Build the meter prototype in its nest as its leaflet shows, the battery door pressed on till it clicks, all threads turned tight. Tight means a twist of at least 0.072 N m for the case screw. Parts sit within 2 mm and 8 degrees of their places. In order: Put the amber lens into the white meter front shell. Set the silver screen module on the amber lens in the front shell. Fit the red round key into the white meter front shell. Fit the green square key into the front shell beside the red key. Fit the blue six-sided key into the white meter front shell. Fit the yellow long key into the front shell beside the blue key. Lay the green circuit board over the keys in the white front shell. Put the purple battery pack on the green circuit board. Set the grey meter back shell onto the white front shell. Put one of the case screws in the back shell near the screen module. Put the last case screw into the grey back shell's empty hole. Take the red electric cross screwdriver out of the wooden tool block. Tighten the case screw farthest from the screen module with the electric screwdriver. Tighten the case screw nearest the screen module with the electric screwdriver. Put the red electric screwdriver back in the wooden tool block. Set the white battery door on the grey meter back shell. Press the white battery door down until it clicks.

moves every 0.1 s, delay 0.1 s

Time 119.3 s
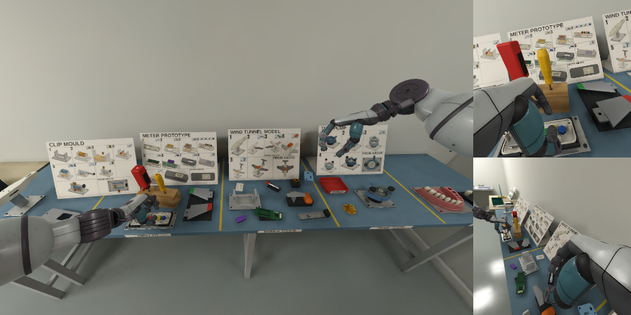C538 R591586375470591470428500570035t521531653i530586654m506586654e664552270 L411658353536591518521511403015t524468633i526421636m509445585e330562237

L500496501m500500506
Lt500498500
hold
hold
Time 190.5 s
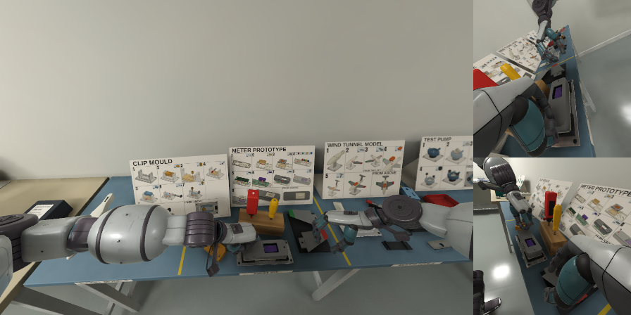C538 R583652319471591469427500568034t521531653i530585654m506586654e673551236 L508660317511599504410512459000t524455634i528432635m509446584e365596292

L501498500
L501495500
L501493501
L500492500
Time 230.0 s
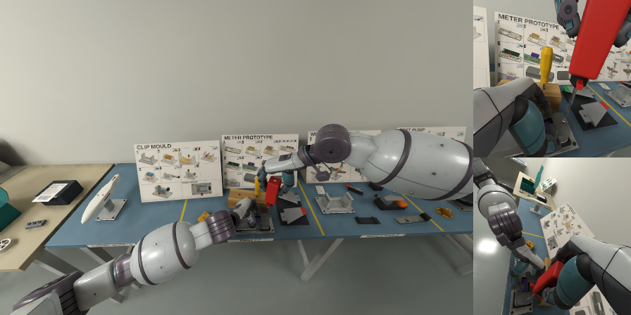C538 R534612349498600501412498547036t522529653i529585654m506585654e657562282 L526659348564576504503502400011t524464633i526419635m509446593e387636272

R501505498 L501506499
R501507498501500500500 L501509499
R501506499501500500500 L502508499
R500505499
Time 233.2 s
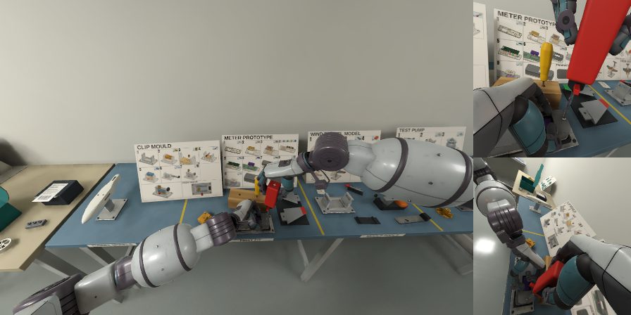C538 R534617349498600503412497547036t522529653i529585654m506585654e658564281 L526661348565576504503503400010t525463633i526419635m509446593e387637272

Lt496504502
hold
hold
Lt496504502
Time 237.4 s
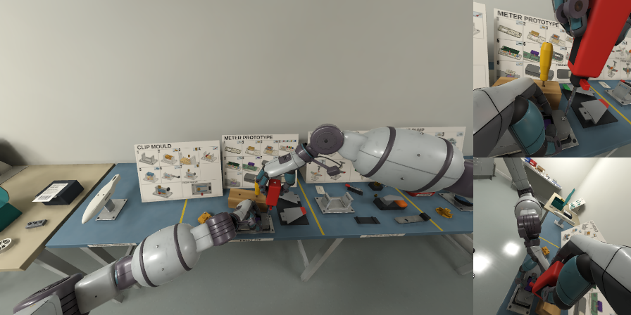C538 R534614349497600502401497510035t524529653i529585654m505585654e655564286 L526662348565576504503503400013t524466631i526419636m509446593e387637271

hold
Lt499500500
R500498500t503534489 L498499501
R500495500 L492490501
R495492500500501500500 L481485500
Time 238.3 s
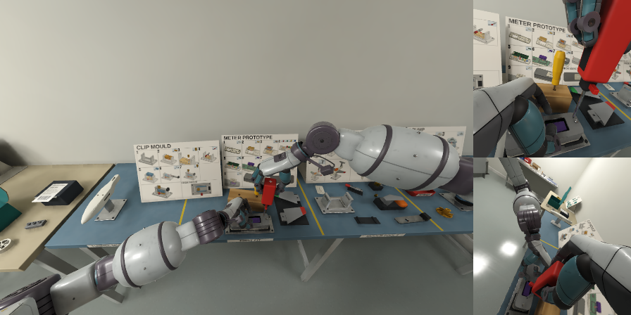C538 R526612348498600502402497518035t525529653i529585654m505584654e650563292 L511657347564576504503503400011t524464632i526419635m509446593e371627266

R458498498500512500500t504534489 L461504499t500500501
R459500498500512500500 L474506499
R459501498500512501500 L487504499
R461500498501512501500
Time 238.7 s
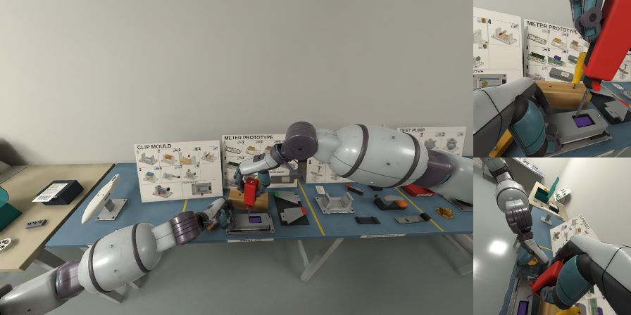C538 R509612348498600502406498535035t526529653i529586654m505584654e641566304 L497659347565576504503503400012t524465633i526419635m509446593e362620260

R466501498501510500500 L500501500
R475501498500508500500e480504518
R487501499e490501509
Re498499502
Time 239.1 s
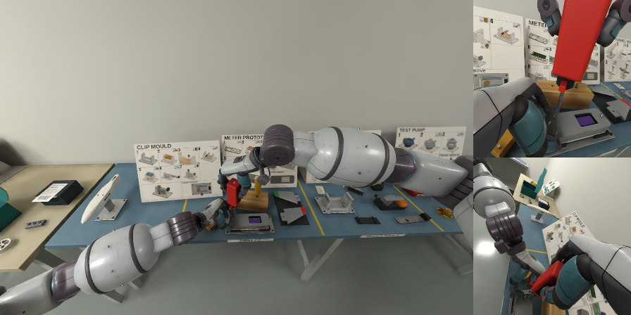C538 R496612348499600502412498547035t526529653i529586654m505584654e632568312 L497659347565576504503503400012t524465633i526419635m509446593e362620260

hold
hold
hold
hold
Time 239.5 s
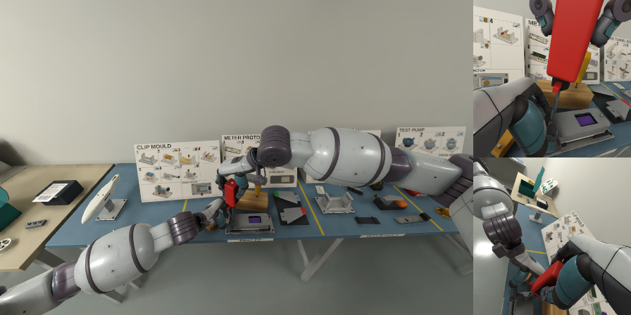C538 R496612348498600502412497548035t526529653i529586654m505584654e632568312 L496659347565576504503503400012t524465633i526419635m509446593e362620260

R499498500
hold
hold
R500499499
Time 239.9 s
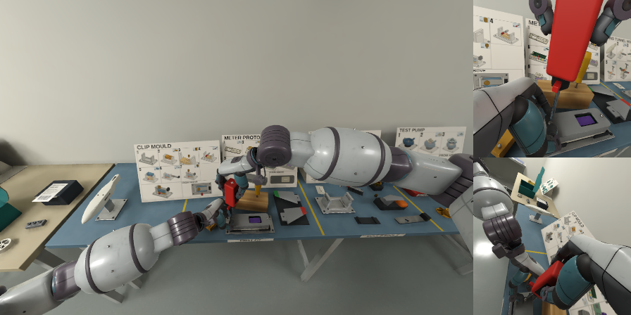C538 R496612348498600502412497547035t526529653i529586654m505584654e632567312 L496659347565576504503503400012t524465633i526419635m509446593e362620260

hold
hold
R500502501 L500503499
R500505501501500499500 L500506499
R500506501 L500508499
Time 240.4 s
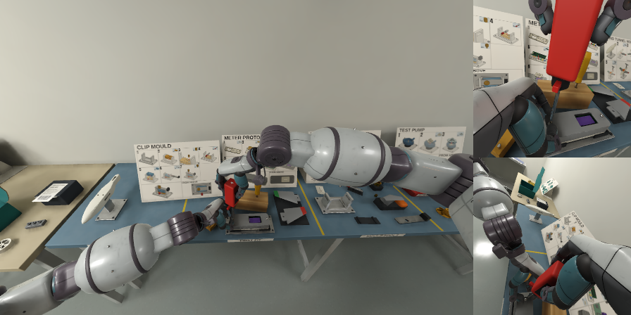C538 R496613348498600502412498547035t526529653i529586654m505584654e632568312 L496660346565576504503503400012t524465633i526419635m509446593e362621260

R499505500 L500508500
R499504500 L499506500
R500505500
R500504501 L500504500
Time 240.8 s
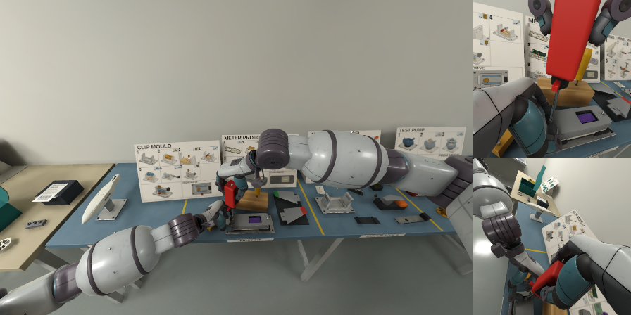C538 R496615348499600503412498547035t526529653i529586654m505584654e632569312 L496662347565576504503503400011t526464632i526419635m509446593e362621259

R500503501 Lt497501501
R500504501
hold
R500505501 Lt497502502
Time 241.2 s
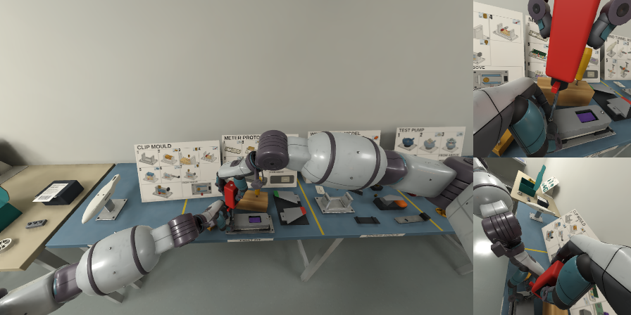C538 R496616349499600503412498547035t526529653i529586654m505584654e632570312 L496662347565576504503503400010t526463632i526419635m509446593e362621260

Lt496503502
R501505501
Lt495503502
Lt495504503
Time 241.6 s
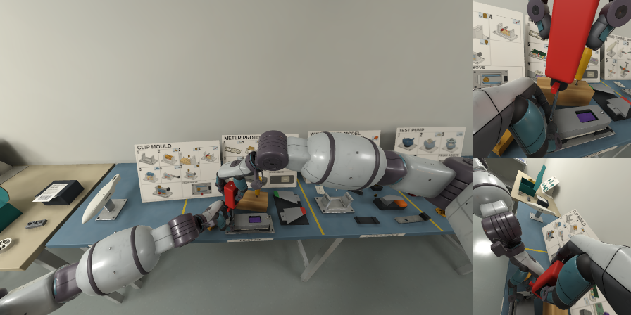C538 R496616349499600503412498547035t526529653i529586654m505584654e632570312 L496662347565576504503502400010t526463632i526419635m509446593e362621260

Rt504534489
R500505501
hold
Lt495504502
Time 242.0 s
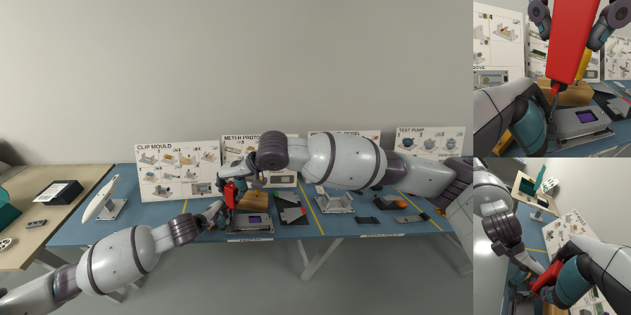C538 R496616349499600503412498547035t527529653i529586654m505584654e632570312 L496661347565576504503502400010t525463633i526419635m509446593e362621260

hold
Lt495505502
hold
R500505501 Lt495505502
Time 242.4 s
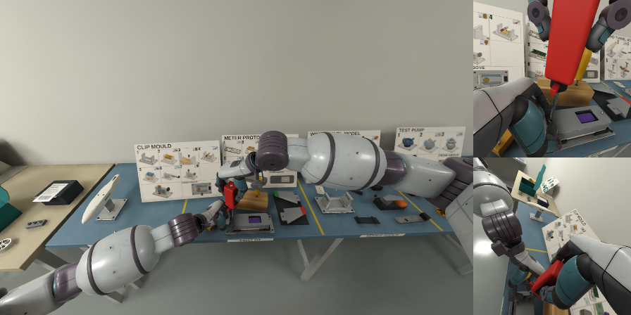C538 R496616348499600503412498547035t527529653i529586654m505584654e631570312 L496661347565576504503502400011t525464633i526419635m509446593e362621260

hold
Lt495504502
R501505500
hold
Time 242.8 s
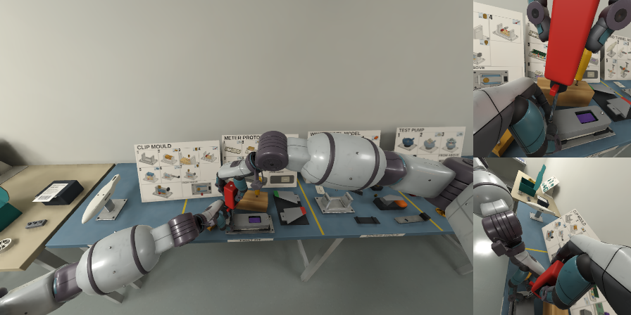C538 R495616349499600503412498547035t527529653i529586654m505584654e631570312 L496661347565576504503502400011t524464633i526419635m509446593e362621260

hold
R500506501 L499505500500500500500
hold
hold
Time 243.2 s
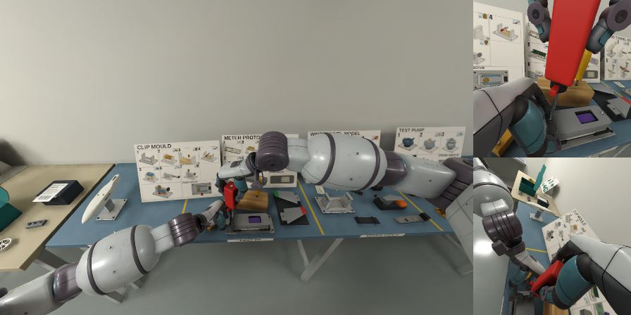C538 R496617348499600503412498547035t527529653i529586654m505584654e632570312 L496661347565576504503502400011t524464633i526419635m509446593e362621260

Lt495505501
hold
hold
Lt495505502
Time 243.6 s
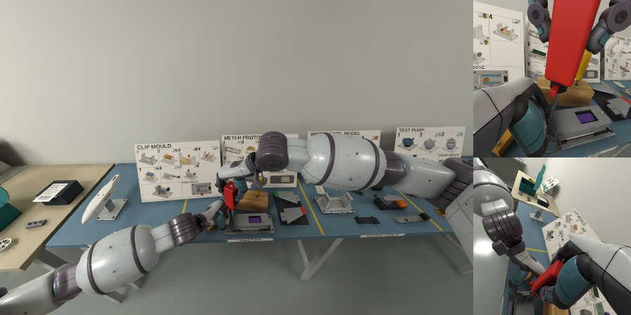C538 R495617348499600503412498547035t527529653i529586654m505584654e631570312 L496661347565576503503502400012t524465632i526419635m509446593e362621260

R500506501t501534489
Lt495505502
hold
hold
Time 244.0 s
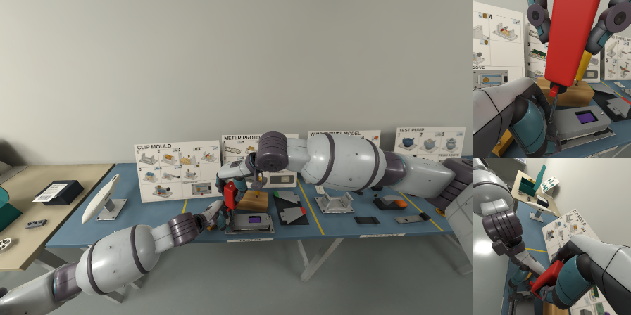C538 R495617349499600503412498547035t527530653i529586654m505584654e631570312 L496661347565576503503502400012t524465633i526419635m509446593e362621260

hold
Lt496505501
hold
hold
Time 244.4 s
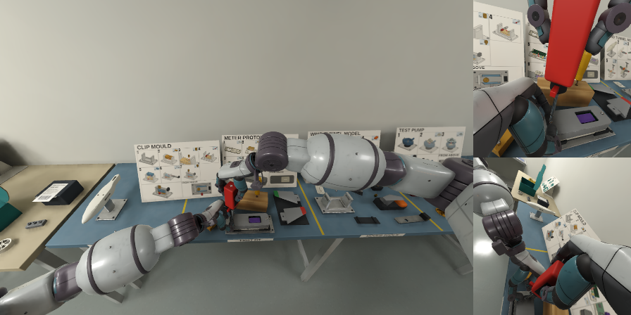C538 R495617349499600503412498547035t527530653i529586654m505584654e631570312 L496661347565576503503502400013t524466632i526419635m509446593e362621260

Lt496506502
Lt496503500
Lt496507502
hold
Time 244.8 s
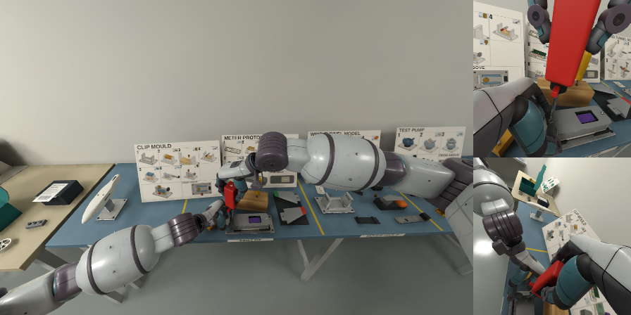C538 R495617348499600503412498547036t522530653i529585654m506586654e631570312 L496661347565576503503502400014t524467632i526419635m509446593e362621260

Rt509534489i500479494m500486495 Lt496504501
Rt513534489 L500505500t496503500
hold
Rt517536489i499482495 Lt497504501
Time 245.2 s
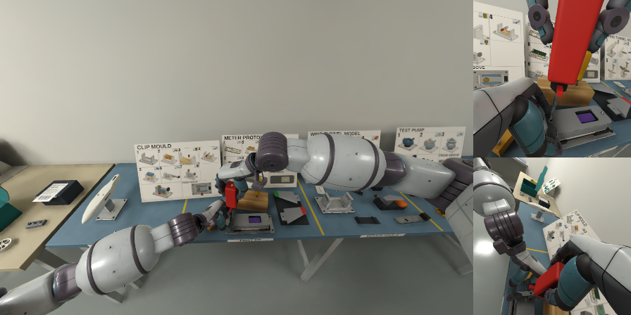C538 R495617348499600503411497546036t516529652i531583654m506588654e632570312 L497661347565576503503502400016t523469631i526419635m509446593e362621260

Rt518536489 Lt497504501
R501504501 Lt497504501
Rt519536488 Lt497504501
R501502501499501499500
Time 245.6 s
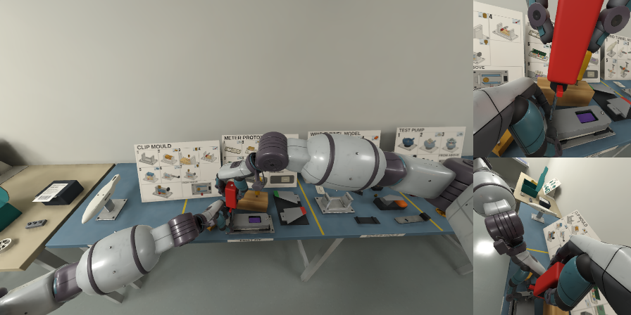C538 R495617348499600503411497545036t517529653i531583654m506587654e632570312 L497662347565576503503502400017t523470631i526419635m509446593e362621260

R501500501499499499500t520536488i498482494 Lt498504501
R501498501500495500500
R501496501500491500500t520537488 Lt498504502
R500495501500489500500
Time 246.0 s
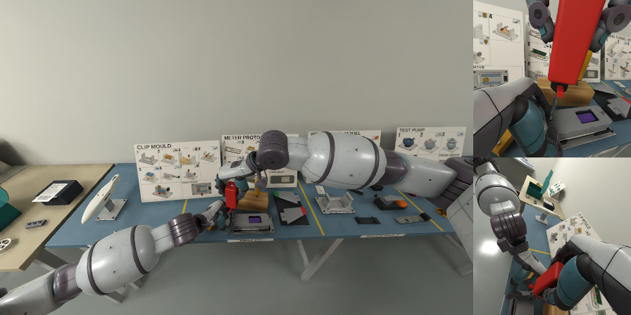C538 R496617348499600503408498538036t520528653i530584654m506586654e632570312 L497662346565576503503502400018t523471631i526419635m509446593e362621259

R500494501500489500500
R500493500500491500500
R499492500500492500500t513536488i499479494m500489496e498493503
R499492500500494500500e498493504 Li500500501
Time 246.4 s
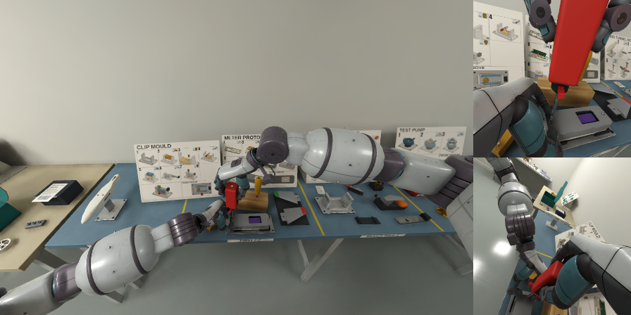C538 R496616348499600503402498519035t528529653i529585654m505584654e631568312 L496661346565576503503502400019t523472631i526420634m509446593e362621259

R499492500500495500500t497534489i500479494m501490497e498495503
R500493500499496500500e498497502
R500492500499496500500e498496502
Lt499498501
